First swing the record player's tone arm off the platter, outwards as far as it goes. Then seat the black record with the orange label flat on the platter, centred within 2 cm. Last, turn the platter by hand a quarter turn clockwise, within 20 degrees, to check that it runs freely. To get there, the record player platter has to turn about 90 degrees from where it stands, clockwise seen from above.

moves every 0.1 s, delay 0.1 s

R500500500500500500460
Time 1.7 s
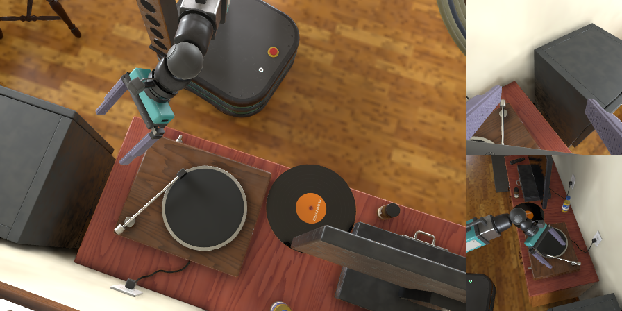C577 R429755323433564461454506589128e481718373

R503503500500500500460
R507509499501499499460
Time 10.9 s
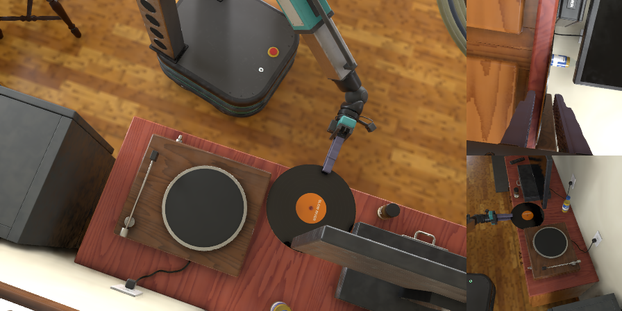C577 R573850319458500409500400500017e588835397

hold
hold
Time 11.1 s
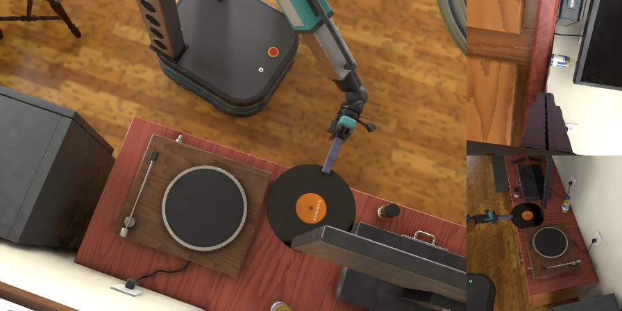C577 R573850319458500409500400500001e588835397

hold
hold
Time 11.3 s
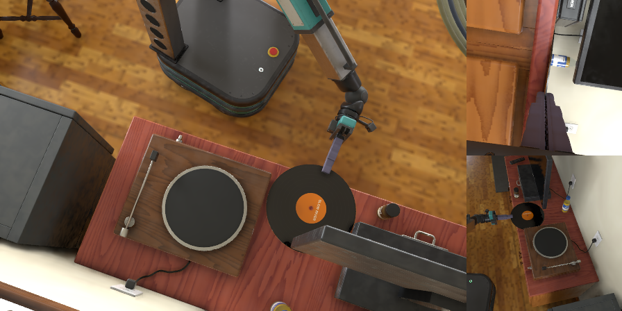C577 R573850319458500409500400500001e588835397

hold
R500494501
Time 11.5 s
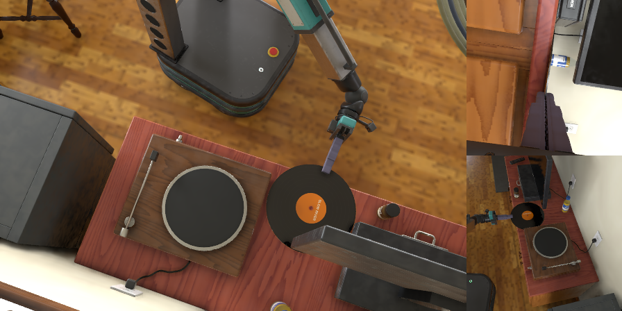C577 R573850319458500409500400500001e588835397

R501487503
R503476509
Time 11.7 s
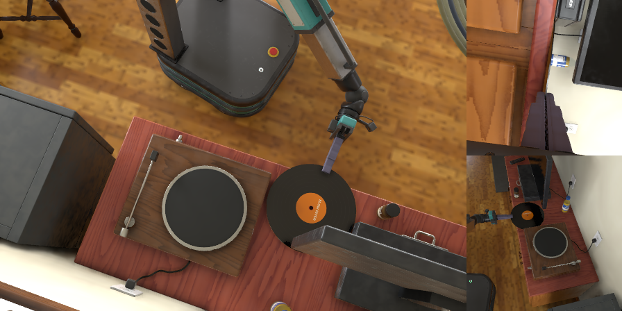C577 R573848319458500409500400500001e588834397

R506467517
R506459523
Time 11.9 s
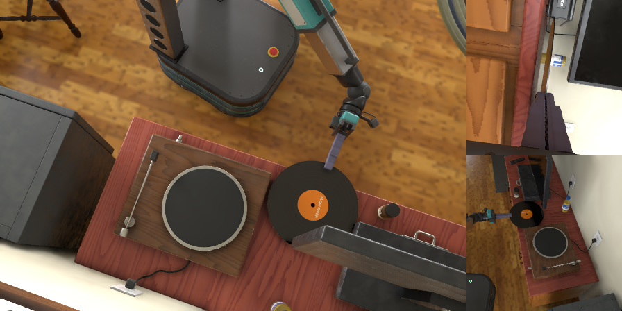C577 R574843321459501409500400499001e588830399

R502458526499501500500
R491463523499503500500
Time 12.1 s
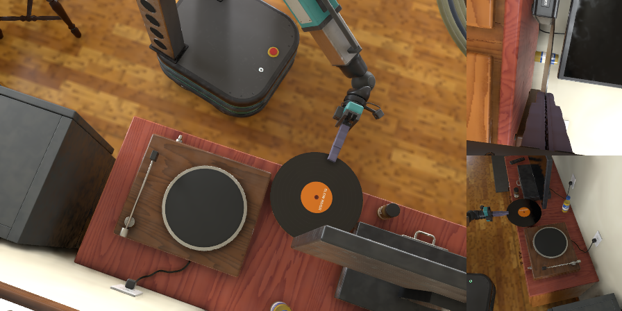C577 R575834327458501409500400499001e589822404

R479472518499504501500
R464484510499506501500
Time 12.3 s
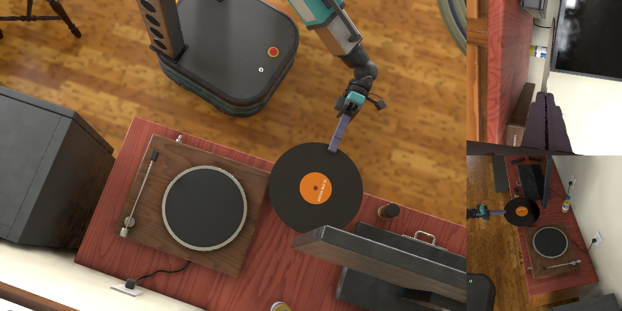C577 R572827332456501410500400499001e588814408

R453494502499508501500
R447498495499509500500
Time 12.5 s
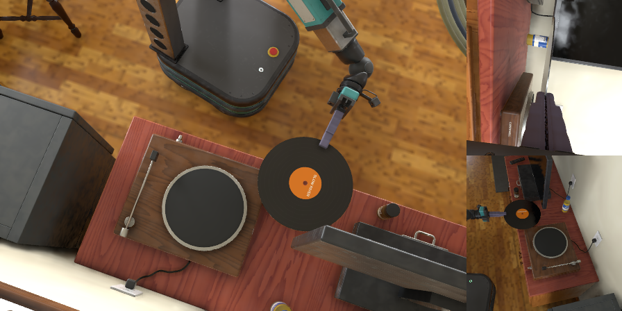C577 R564824333452501412500400499001e583811410

R446500491499509500500
R447501488499508500500
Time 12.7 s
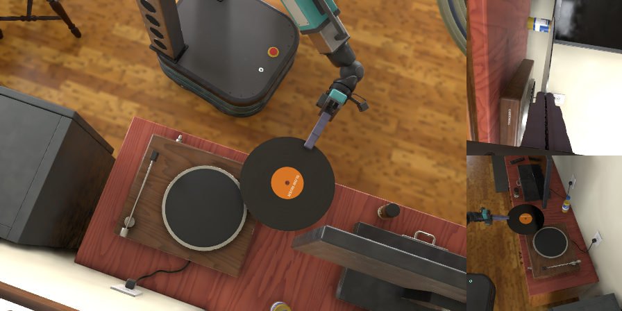C577 R552824332446501416500400499001e577810408

R449501485499508501500
R450500483499508501500
